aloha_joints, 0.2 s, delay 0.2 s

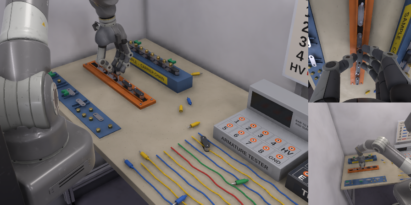R joints -45 48 -24 84 5 57 15, 629 303 876, 6 -1 -100, 97 -25 6, 12, tips 0 -18 175, 30 14 177, 0 18 179, -30 15 177. Torso joints 748. Camera -289 -621 1557, 65 52 -55, 61 -79 -3
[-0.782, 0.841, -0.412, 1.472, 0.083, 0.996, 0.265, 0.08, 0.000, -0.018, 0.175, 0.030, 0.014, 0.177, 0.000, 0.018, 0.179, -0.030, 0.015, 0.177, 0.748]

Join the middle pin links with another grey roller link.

[-0.789, 0.870, -0.412, 1.475, 0.097, 0.958, 0.294, 0.00, 0.000, -0.011, 0.172, 0.030, 0.012, 0.177, 0.000, 0.010, 0.176, -0.030, 0.012, 0.176, 0.748]
